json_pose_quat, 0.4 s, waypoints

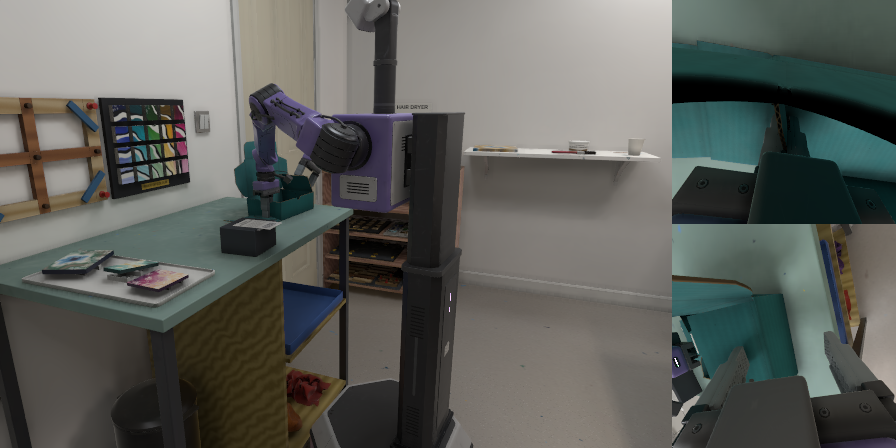R 533 -295 86, 20 49 -85, 1 -87 -50, 90. L 520 -50 15, 0 1 -100, 1 -100 -1, 7. Base. Camera -458 1162 383, 48 -84 -26, -87 -50 0
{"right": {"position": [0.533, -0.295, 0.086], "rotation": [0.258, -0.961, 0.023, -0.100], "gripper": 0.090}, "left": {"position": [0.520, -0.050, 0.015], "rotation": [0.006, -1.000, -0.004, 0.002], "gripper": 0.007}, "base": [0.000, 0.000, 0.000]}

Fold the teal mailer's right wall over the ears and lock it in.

{"right": {"position": [0.534, -0.284, 0.084], "rotation": [0.261, -0.959, 0.024, -0.108]}, "left": {"position": [0.520, -0.051, 0.012], "rotation": [0.003, -1.000, -0.003, 0.002], "gripper": 0.000}, "base": [0.000, 0.000, -0.001]}
